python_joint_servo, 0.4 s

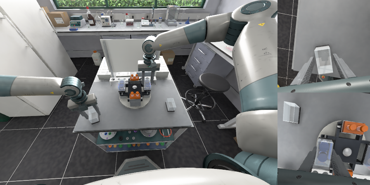R joints 112 27 -119 100 -73 69 70, 611 -137 150, 0 -1 -100, 9 100 -1, 45. L joints 99 50 -117 129 -98 71 -87, 463 244 54, 0 0 -100, 24 -97 0, 64. Torso joints 728. Base. Camera 134 -9 601, 66 -9 -75, -14 -99 0
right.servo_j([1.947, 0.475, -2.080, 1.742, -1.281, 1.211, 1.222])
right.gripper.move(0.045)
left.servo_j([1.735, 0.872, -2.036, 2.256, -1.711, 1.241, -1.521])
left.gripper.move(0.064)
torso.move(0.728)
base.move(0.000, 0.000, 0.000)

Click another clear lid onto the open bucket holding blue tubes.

right.servo_j([1.935, 0.476, -2.085, 1.745, -1.295, 1.198, 1.226])
right.gripper.move(0.035)
left.servo_j([1.735, 0.872, -2.036, 2.254, -1.710, 1.241, -1.523])
